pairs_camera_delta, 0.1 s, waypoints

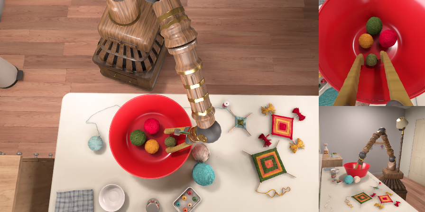R 52 178 1133, -44 25 86, -8 -97 24, 72. Camera 1218, -1 -24 -97

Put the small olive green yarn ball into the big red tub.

position x=+1 y=+3 z=+7 rotation rx=+0.6 ry=+1.2 rz=+2.9 grip=-1
